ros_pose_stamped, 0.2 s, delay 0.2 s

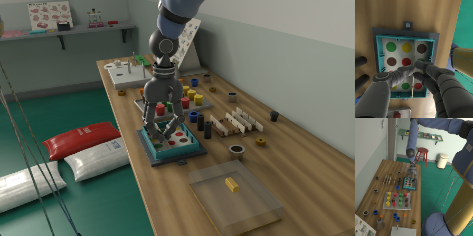R 478 -308 43, -8 2 -100, -95 30 8, 0, tips 0 -10 176, 15 10 178, -15 10 178. Camera 92 -931 460, 52 73 -45, 80 -59 -4
pose: {position: {x: 0.4780, y: -0.3081, z: 0.0431}, orientation: {x: 0.593, y: -0.804, z: -0.032, w: 0.024}}
gripper: {position: 0.0000}
thumb: {thumb_x: 0.0000, thumb_y: -0.0104, thumb_z: 0.1762}
index: {index_x: 0.0152, index_y: 0.0100, index_z: 0.1777}
middle: {middle_x: -0.0152, middle_y: 0.0099, middle_z: 0.1777}

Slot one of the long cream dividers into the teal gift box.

pose: {position: {x: 0.4785, y: -0.3075, z: 0.0366}, orientation: {x: 0.593, y: -0.804, z: -0.032, w: 0.023}}
thumb: {thumb_x: 0.0000, thumb_y: -0.0015, thumb_z: 0.1725}
index: {index_x: 0.0152, index_y: 0.0032, index_z: 0.1749}
middle: {middle_x: -0.0152, middle_y: 0.0031, middle_z: 0.1748}
